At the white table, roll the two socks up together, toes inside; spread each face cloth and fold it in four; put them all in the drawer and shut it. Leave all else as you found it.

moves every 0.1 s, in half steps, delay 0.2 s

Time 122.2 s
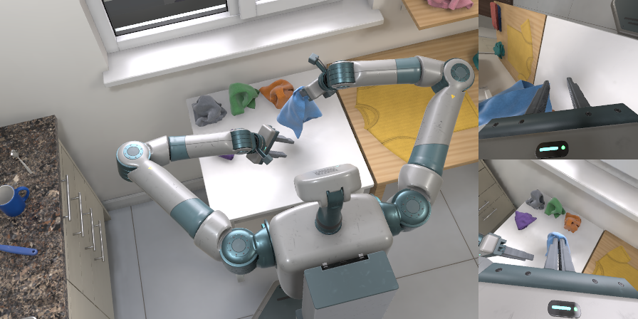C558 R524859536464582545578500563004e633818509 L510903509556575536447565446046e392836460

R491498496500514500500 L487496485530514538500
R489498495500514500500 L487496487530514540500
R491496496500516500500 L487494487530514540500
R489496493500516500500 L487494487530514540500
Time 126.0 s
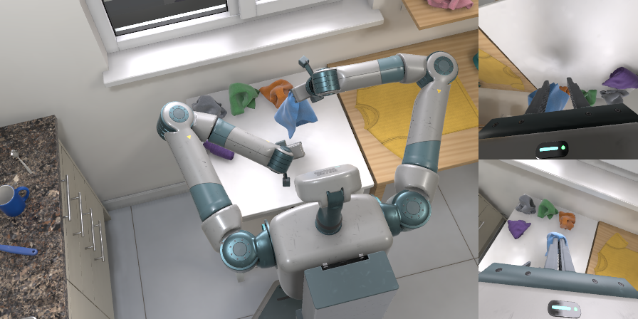C558 R520859535475582551590500544004e620814512 L512903510512576564404525489046e426819482

L511514541512504538500
L504518546511502533500
L498520553510500529500
L493522556507498524500
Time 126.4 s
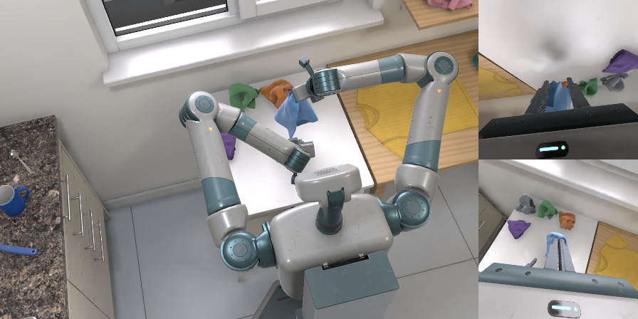C558 R520858535475582552590500544004e620814512 L515905516498572569400504493046e443815488

L490520553506498520500e533510509
L490516545505498515500e521506507
L491512533e514506503
L493506521
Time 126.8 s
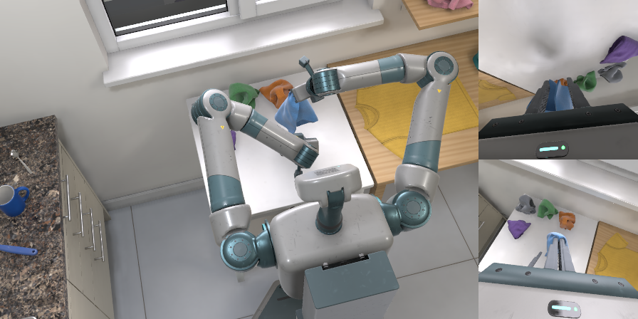C558 R520859535475582551590500544004e620814512 L514909525488568572401490492046e453816490

L494502509502500502500
hold
hold
hold
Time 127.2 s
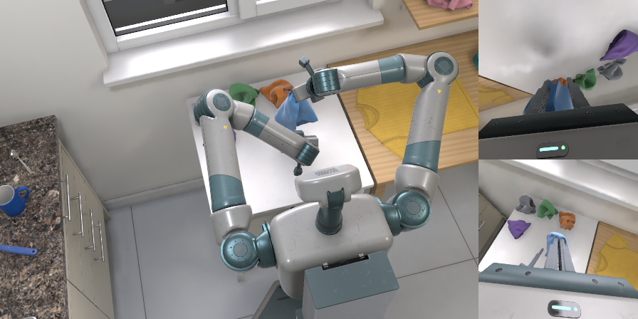C558 R520859535475582551590500544004e620814512 L513911529485567573401487492046e455817491

L500498498500500500493
hold
hold
L498498498500500500493
hold
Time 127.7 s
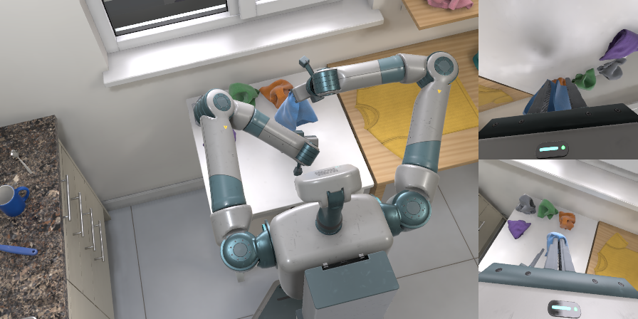C558 R520858535475582551590500544004e620814512 L513911529485567573401487492039e455816491

L498498498500500500493
hold
L498498498500500500493
hold
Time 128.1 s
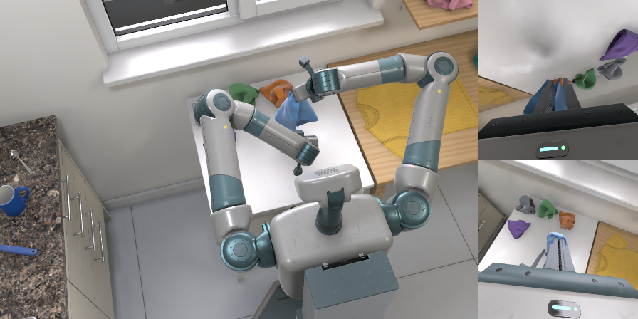C558 R520859535475582551590500544004e620814512 L513911529485567573401487492025e455816491

L498498498500500500493
hold
L498498498500500500497
hold
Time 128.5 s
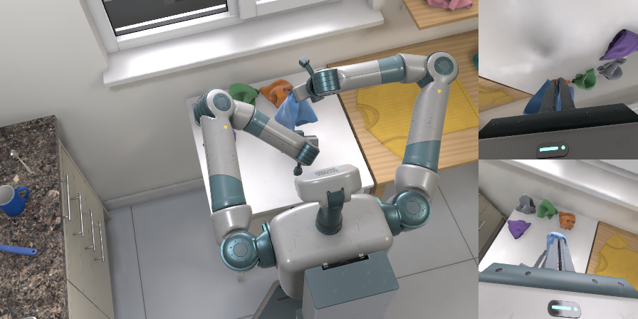C558 R520859535475582551590500544004e620814512 L513911529485567573401487492011e455816491

L498498498500500500497
hold
hold
hold
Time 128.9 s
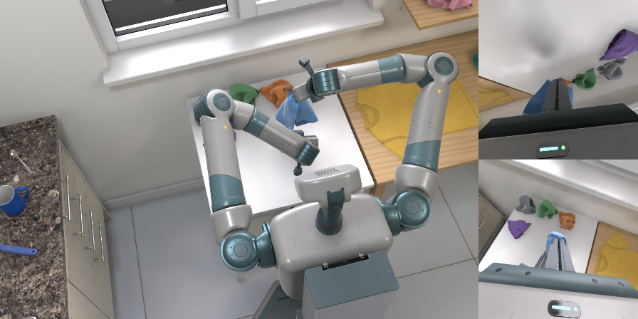C558 R520859535475582551590500544004e620814512 L513911529485567572401487492003e455816490

hold
L498498498500500498504
hold
hold
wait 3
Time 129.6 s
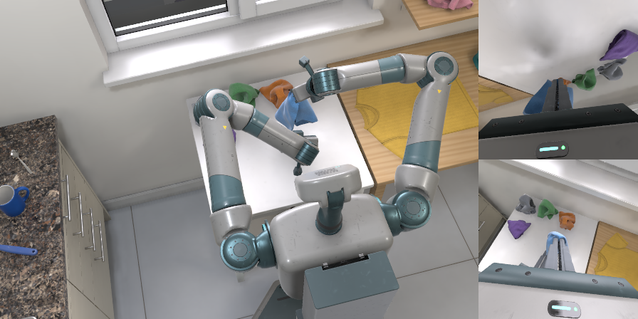C558 R520859535475582551590500544004e620814512 L513911529486567572401487492003e454817490

R504498501e507498497 L498496500500502502500
R509500504 L500492502498506502500
R524500514498500500500 L498484508491512502500
R536500521 L497478512487518503500
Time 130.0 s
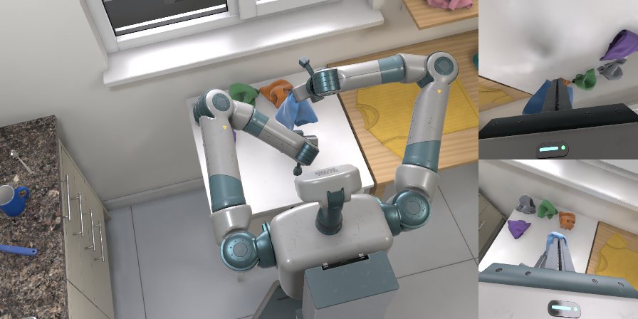C558 R520859535475582551590500544004e620814512 L513911529486567572401487492003e454816490

R552502532 L496470516480526506500
R564504541498498500500 L496464520474532506500
R570504545 L495454523472536508500e443438462
R570504545498498498500 L495452523470538506500e448438459
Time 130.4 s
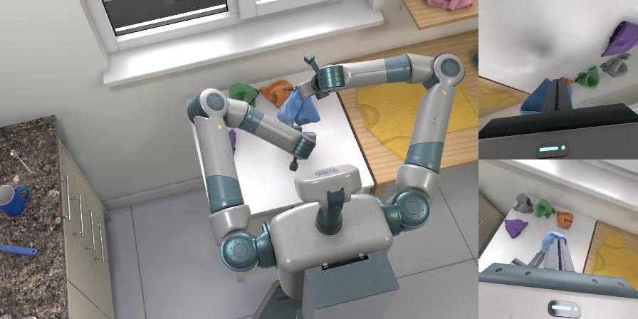C558 R526859539475582551589500545004e626815510 L513908531490572569401485501003e450812488

R566504544498500498500 L497450524470540506500
R563506541498500498500 L495450523472540506500
R557506539498500498500 L494448527474540506500
R551506538498500498500 L494446527474540506500
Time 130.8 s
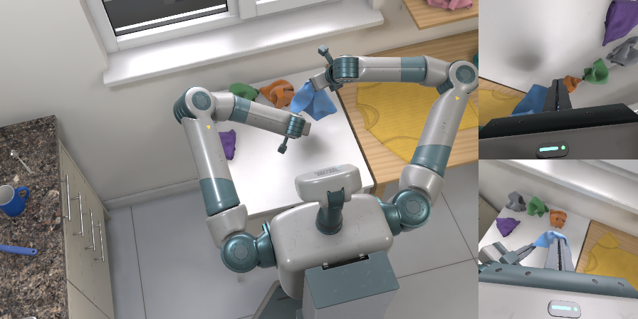C558 R537860546474583549589500546004e637819506 L512901535499582557405482524003e441802482

R547506535498500498500e532512485 L496446528476542507500
R545506535498500500500e526510485 L498444528478544507500
R544506532498500500500 L500444529482546506500
R542506532498500500500 L500446529482546506500
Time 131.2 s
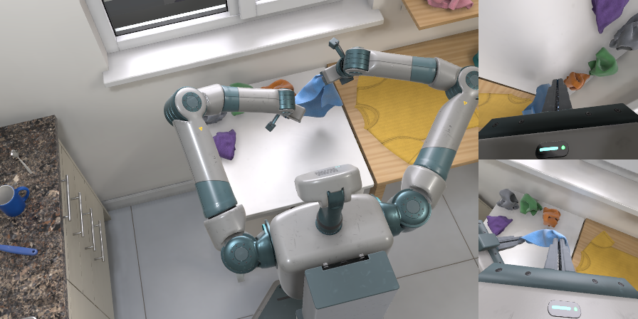C558 R546861553475584548589500546004e644823503 L511893540507590544413484547003e436797478

R540506532497500497500 L503444531482546506500
R538508531 L503444533482544508500
R535508528 L505442534482544508500e534522524
R533508528498502498500 L505442532482546508500e547520527
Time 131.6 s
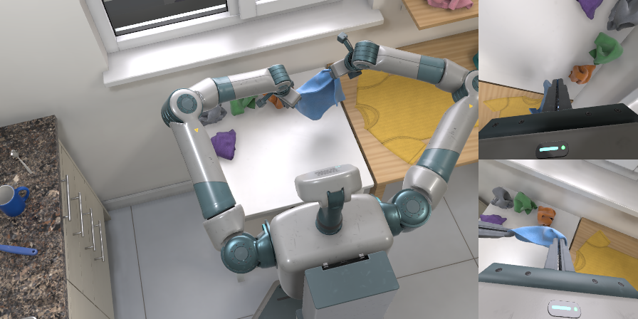C558 R553863559475585547589500546004e648824501 L511884545513594531428487569003e434799478

R531508526 L507440532480546508500
R527506525498500500500 L507442532480544506500
R520506519498500500500 L506446530484538507500
R515504516 L505456524487532505500
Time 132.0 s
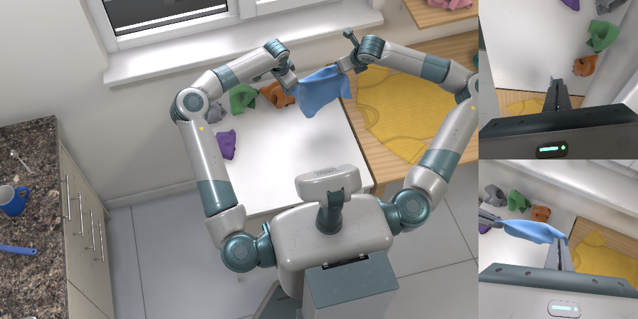C558 R559865564477586545589500546004e650826500 L512875551515598517448493585003e440802482

R508502508 L503468515491524504500
R505500505 L500476508493516503500
R502500500500500498500 L497486503498510502500
hold
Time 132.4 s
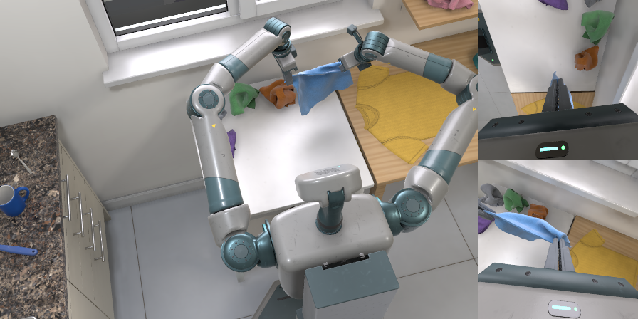C558 R562866567476586544589501546004e652827499 L514868556514599505466500594003e451805486

hold
R500498498
hold
hold
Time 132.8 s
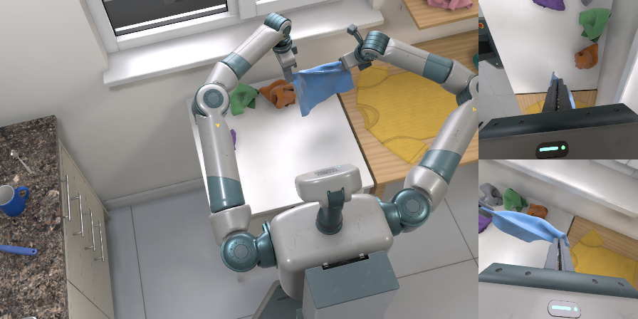C558 R562866567476586544589500546004e652827499 L514866557514599503470501595003e453805486

R500498498
hold
hold
hold
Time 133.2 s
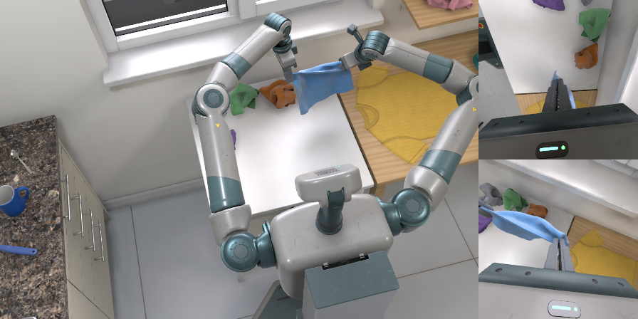C558 R562866567476586544589500546004e652827499 L514866557513599503470501596003e453805486

hold
hold
hold
hold
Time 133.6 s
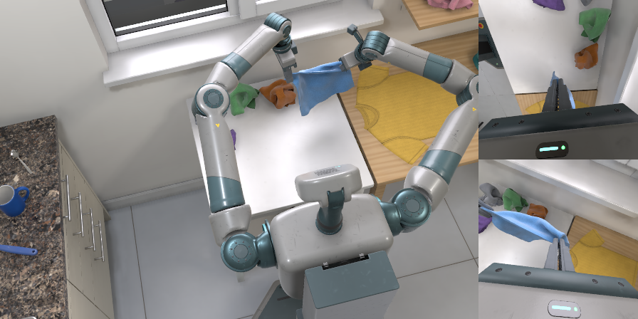C558 R562866567476586544589500546004e652827499 L514866557514599503470501596003e453805486

hold
hold
hold
hold
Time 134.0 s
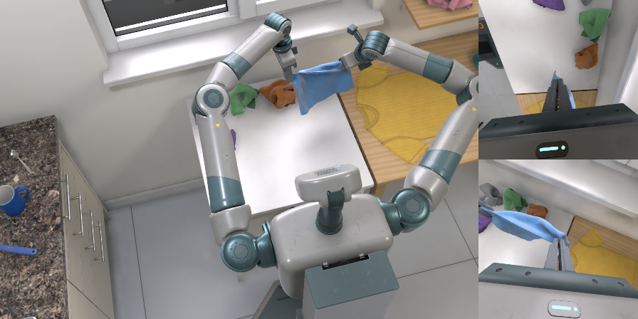C558 R562866567476586544589500546004e652827499 L514866557514599503470501596003e453805486

hold
hold
hold
hold
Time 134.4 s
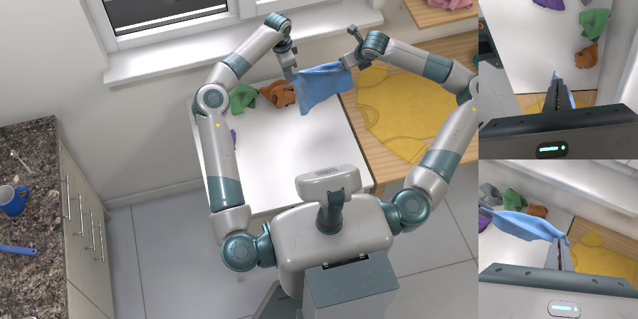C558 R562866567476586544589500546004e652827499 L514866557514599503470501596003e453805486

hold
hold
hold
hold
